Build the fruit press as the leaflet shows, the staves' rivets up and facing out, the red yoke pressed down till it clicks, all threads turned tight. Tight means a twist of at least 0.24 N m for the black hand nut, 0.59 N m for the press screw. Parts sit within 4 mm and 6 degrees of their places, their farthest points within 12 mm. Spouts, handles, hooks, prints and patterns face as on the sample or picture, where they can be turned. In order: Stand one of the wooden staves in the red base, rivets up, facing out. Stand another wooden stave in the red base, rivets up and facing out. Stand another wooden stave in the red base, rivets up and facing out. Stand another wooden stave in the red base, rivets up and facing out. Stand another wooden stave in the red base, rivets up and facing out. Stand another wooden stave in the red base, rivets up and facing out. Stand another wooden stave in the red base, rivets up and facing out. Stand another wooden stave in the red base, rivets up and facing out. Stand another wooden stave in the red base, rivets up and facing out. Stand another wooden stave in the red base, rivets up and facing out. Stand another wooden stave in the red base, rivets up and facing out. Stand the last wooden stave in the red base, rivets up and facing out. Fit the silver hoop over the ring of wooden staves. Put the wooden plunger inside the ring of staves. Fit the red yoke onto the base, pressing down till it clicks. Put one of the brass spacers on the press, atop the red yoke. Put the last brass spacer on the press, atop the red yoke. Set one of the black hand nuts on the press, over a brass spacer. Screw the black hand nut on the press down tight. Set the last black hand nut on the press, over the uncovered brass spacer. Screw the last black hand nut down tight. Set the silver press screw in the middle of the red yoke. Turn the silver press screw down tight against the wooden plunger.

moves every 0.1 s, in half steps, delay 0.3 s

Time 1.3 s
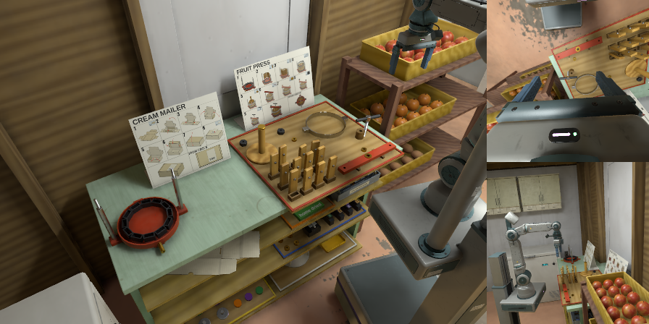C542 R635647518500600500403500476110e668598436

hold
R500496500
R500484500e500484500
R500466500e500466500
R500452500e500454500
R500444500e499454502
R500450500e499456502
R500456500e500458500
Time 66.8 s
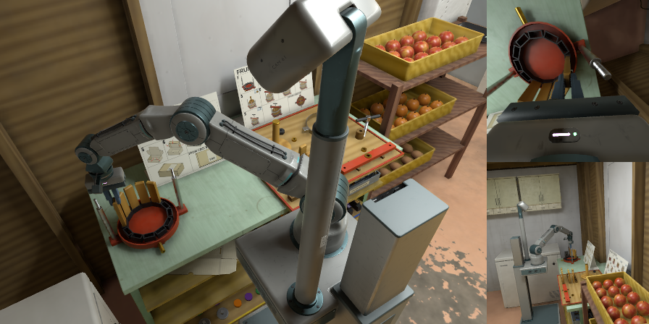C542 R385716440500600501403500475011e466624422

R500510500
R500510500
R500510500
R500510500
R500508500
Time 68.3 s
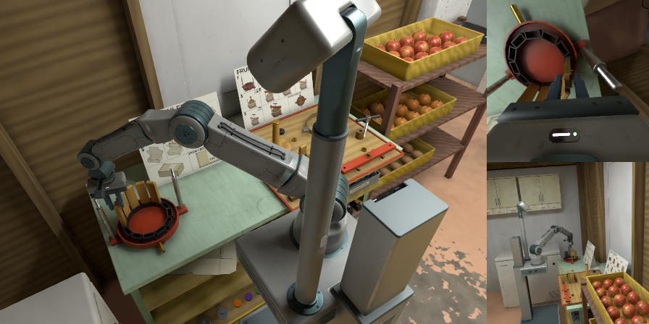C542 R385721440500600501403500474026e465626422

hold
hold
R502492501
R504480502
R516460502500504500500
R535448505500508500500
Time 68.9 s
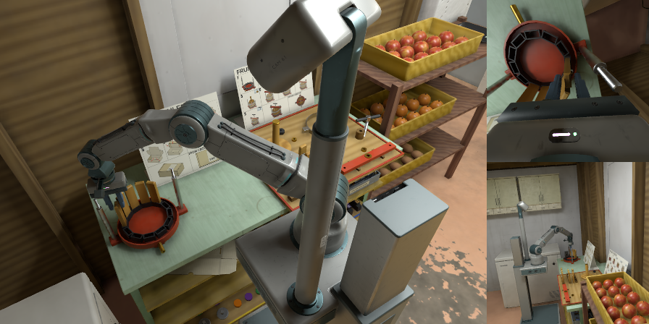C542 R385720440500600501403500474026e465626422

R568448514500514500500
R597460522498520499500
R621472527498526499500
R631482529500530500500
R636486527500532500500
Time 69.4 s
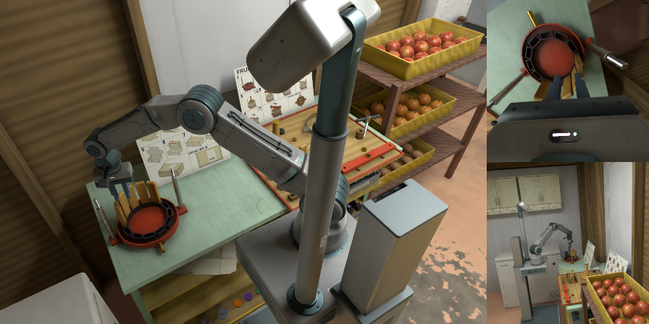C542 R398709442500600500401500484026e475611422

R636488527501530498500
R637490530499530497500
R635496529498530499500
R636502531500530500500
R635508529501530498500
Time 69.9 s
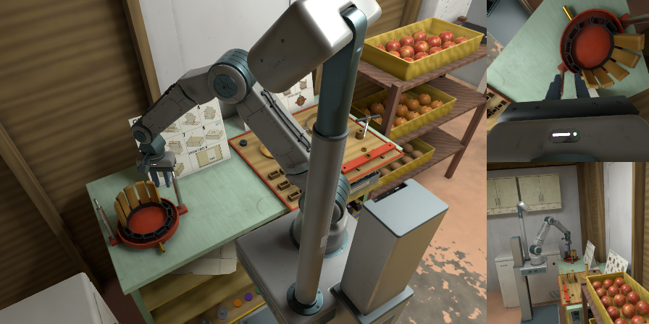C542 R433705450500600500401500511026e496592421

R635510529499530497500
R633512528499530497500
R635512529500530500500
R633512528500530500500
R633512528500530500500
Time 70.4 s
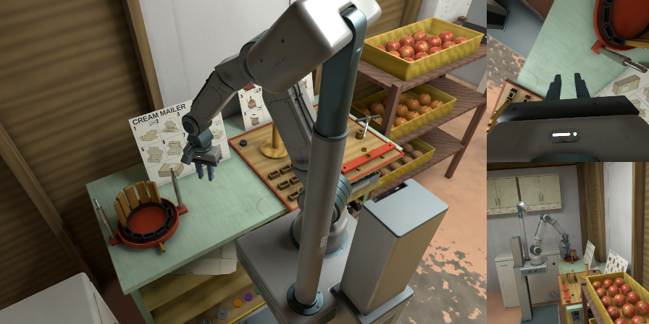C542 R468707458500600500407500537026e514583420

R632512530501530498500
R634512531501530498500
R633512528498530499500
R633512528498530499500
R632512530501530498500
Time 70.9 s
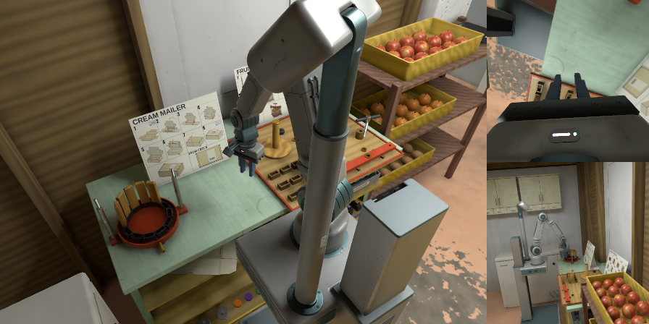C542 R503710466500600501421499561026e527579421

R632512530501530498500
R629512528501530498500
R614510527501526498500
R595508521501522498500
R561506514500514500500
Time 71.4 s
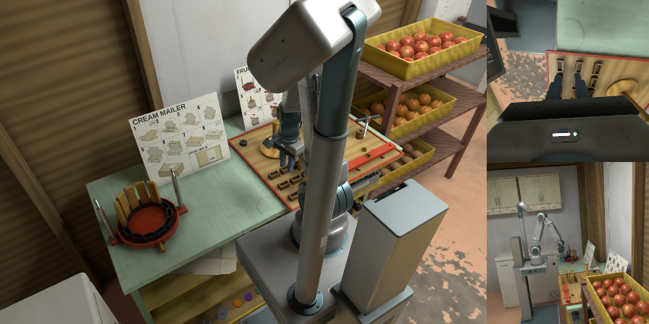C542 R537713473500600500440500580026e536579427

R533504509500508500500
R511502505
hold
hold
hold
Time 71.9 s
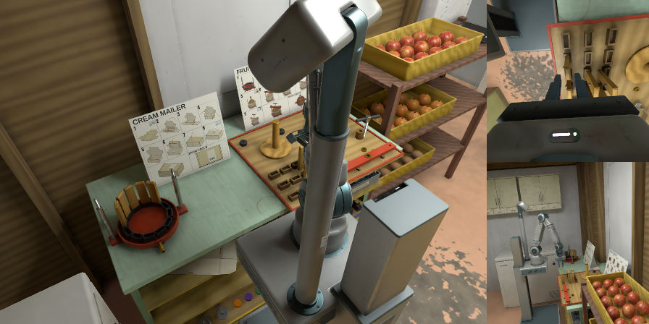C542 R552715476500600500450500587026e541580432

hold
R500506500
R500514500
R500530500501500498500
R500540500
R500534500
R500520500
